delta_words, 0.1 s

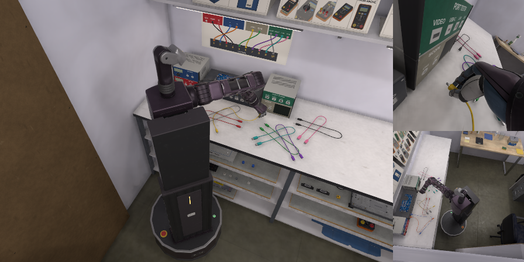R 378 1276 1236, 8 98 16, 89 0 -46, 7, tips 16 28 105, 18 49 106, 4 46 106, -10 39 103, -23 40 92. Base. Camera 2125, -2 76 65, 100 3 0

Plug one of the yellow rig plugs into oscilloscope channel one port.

R right 6 away 17 ccw 2 close 7t498521492i499486494m500492496r500499499l500500500 B500500500
